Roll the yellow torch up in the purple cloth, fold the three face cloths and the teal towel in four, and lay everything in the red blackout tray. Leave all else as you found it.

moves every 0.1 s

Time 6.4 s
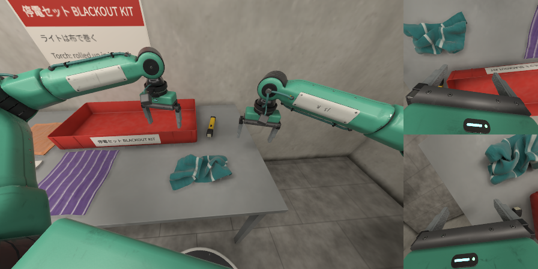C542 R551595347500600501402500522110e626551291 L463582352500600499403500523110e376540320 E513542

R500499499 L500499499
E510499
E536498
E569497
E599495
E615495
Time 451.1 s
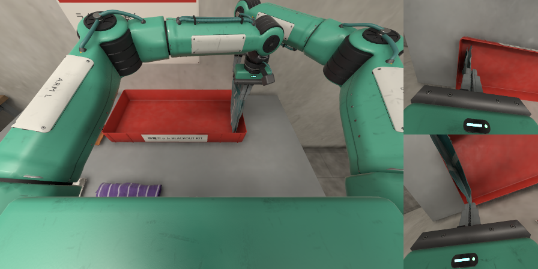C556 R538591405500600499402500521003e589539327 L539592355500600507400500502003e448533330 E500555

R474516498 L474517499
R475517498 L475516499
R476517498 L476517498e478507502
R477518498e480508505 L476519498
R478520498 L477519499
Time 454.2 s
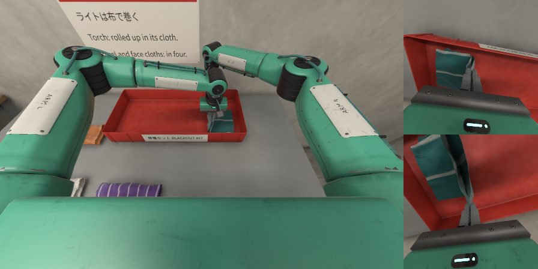C556 R512624405500600499401500512003e568555332 L512625355500600507400500501003e422549332 E500555

R524508497500493500500 L521510499
R523510497500493501500 L519511499500499500500
R522512497500493501500 L519512500500499500500
R521513498500494501500 L519514500500498500500e522507501
R521513498500494500500 L518514499e523507501
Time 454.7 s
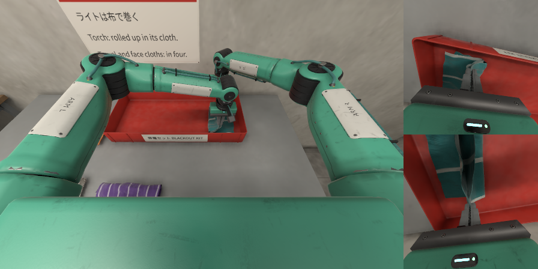C556 R524631404499600499400499500003e579558331 L522633355499600507400499497003e434554333 E500555

R520514497500494500500 L517514499501499501500
R520515497500494501500 L516515499501499501500
R518516498501494501500 L516516500
R517517498501495501500 L515517500500499500500
R516518497500495501500 L514517499
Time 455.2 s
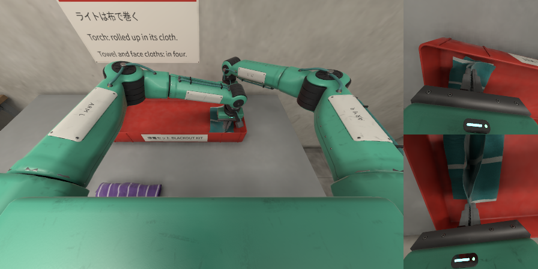C556 R534640403498600499401498490003e587563329 L531641355498600507400498496003e444559333 E500555

R515518498500496501500 L513517499500499500500
R513517498500496500500 L511516500
R512515497500496500500 L510515499500499501500
R510511498 L508511499
R507508498501498500500 L506507499
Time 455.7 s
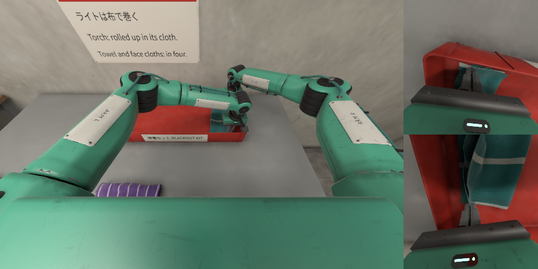C556 R540648403497600499401497484003e590567327 L537649355496600507400497495003e452565331 E500555

R503504498 L502503500
R500500499500499500500
hold
R499499499
R499499498
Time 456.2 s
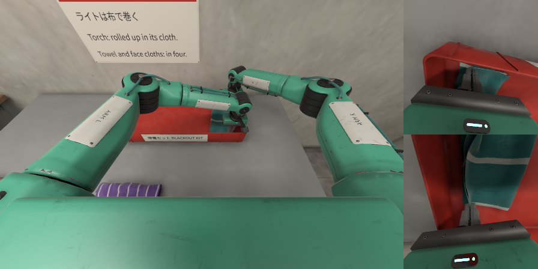C556 R541649403497600499402496482003e591568327 L537650356496600507400497495003e453566331 E500555

hold
hold
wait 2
R498501499 L500501498
R497502499 L502503498
R498502499 L502502499
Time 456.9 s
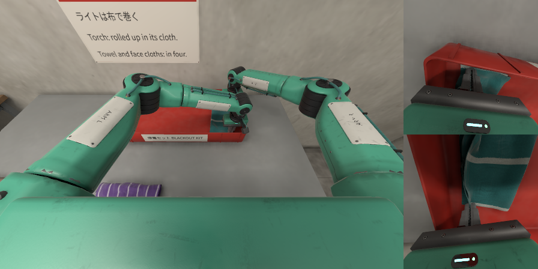C556 R541650403497600499402497482003e591568327 L538651355496600507400497495003e454566331 E500555

R499500499
hold
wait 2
R499499499500500500539 L499499499500500500540
L499498499500500500540
R499497499 L499498499500500500539
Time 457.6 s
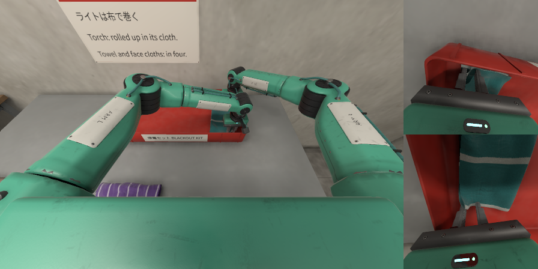C556 R541650403497600499402496482035e590569327 L538650355496600507400497495030e454567331 E500555

R499496498 L499497499
R499494498 L499495499
R500495499 L499494499
R500496499
R499498499
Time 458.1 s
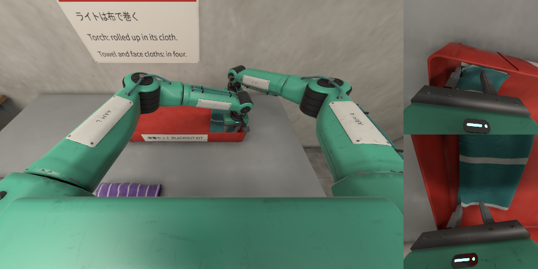C556 R541648403497600499402496482042e591568327 L538649356496600507400497495048e454566331 E500555

hold
hold
hold
R499492498500500500506 L499487499501500500503e501491501
R499485498 L498473499e497484502
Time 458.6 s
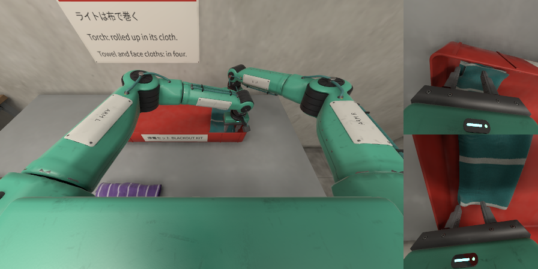C556 R540646403496600499402496482048e591567327 L538646355496600507400497495051e453564331 E500555

R500478499 L490460498500502499500e485479504
R500474499 L481456496499504499500
R499471499 L471455496499506499500
R498471498500502499500 L466458495499507499500e460474502
R498471499500504499500 L461462495499508499500e456476500
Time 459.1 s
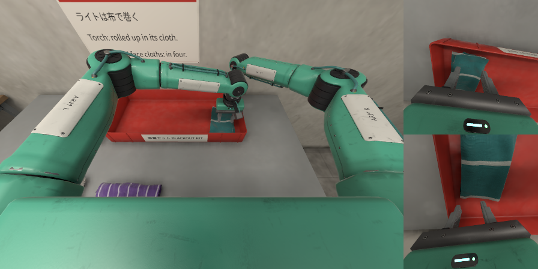C556 R541633403497600499401497484048e594560327 L526624354499600507400499504051e439551333 E500555

R497471499500505499500 L457467494498508499500e456481498
R497471499500506499500 L452475494498508500500e450487495
R497472499499507498500 L449484494498508500500e451493493
R497473499499507498500 L447489494499509500500e449495490
R497476499499506499500 L446491494499509500500e449496487
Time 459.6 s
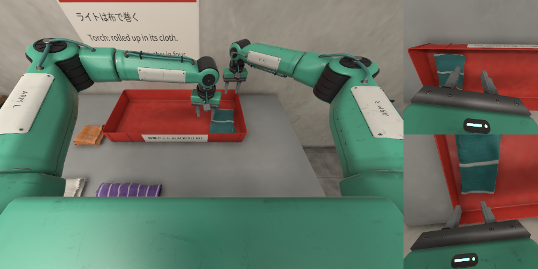C556 R540620403499600499400499496048e593553327 L501615352501600505402500520051e413544330 E500555

R498481499500505499500 L446492493499509501500e450496484
R499486497500504499500 L446492493498508501500e452499482
R496492491500505499500 L447492494498508501500e455498480
R493494484500508500500 L446492494499508501500e455498477
R489495476500513500500 L446492494499509501500e455500474
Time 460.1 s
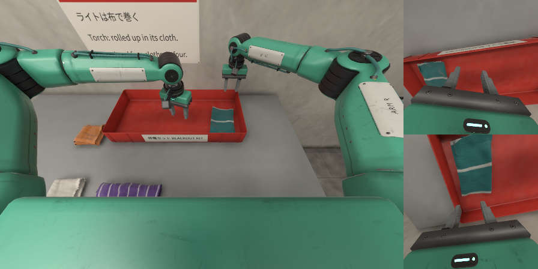C556 R537614399500600498400500508048e595549327 L472611349501600502406500534051e387542319 E500555

R488494470500516500500 L447491494499509501500e457501472
R486494467500517500500 L448491494499508501500e459501470
R486494467501517500500e508491496 L448492494499508501500e462500469
R486494468501517500500 L447494493498508501500e464501467
R486494467500517500500 L447495491499508501500e466503465
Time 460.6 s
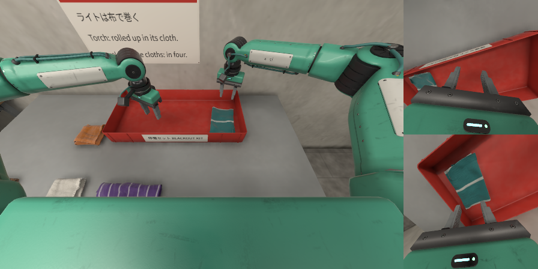C556 R530612383500600500407500538048e601545324 L444607346500600500413500549051e365542303 E500555

R486493467500518500500 L447498490499508500500e467504462
R485494466500518500500 L448500489500508500500
R484495466500517500500 L448501489500508501500
R484496464501517500500 L448501489500508501500
R483497462501518501500 L448502488500508501500
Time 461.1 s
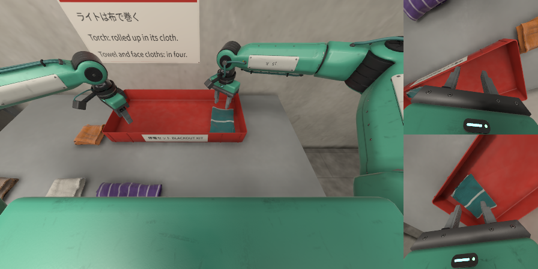C556 R522609367500600501422500562048e604541322 L419607342500600500420500560051e349546281 E500555

R482498460501518501500 L449502488500508500500
R480499459502517501500e493493502 L453501489500507500500
R479500458502517501500e490492503 L457501490500506501500
R479501458502517501500 L467501492500505501500
R480501459502516501500 L477500494500504501500
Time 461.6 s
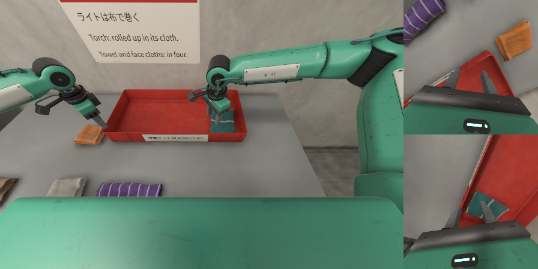C556 R511610346500600505445496583048e601537323 L396609337501600500428500569051e341550262 E500555

R482500462503515501500 L489499497
R484500465502514501500 L497499499
R487500472501511500500
R491500480501507500500
R496500489501504500500
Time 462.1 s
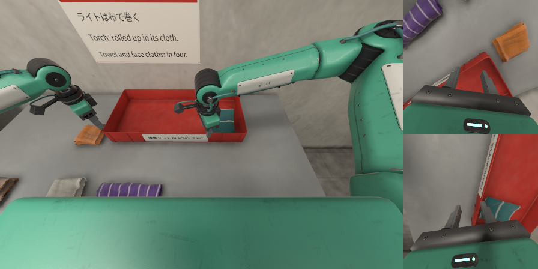C556 R503610330500600509465492593048e594535326 L393609337500600500429500571051e340551260 E500555

hold
hold
hold
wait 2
L502499499
R502499499
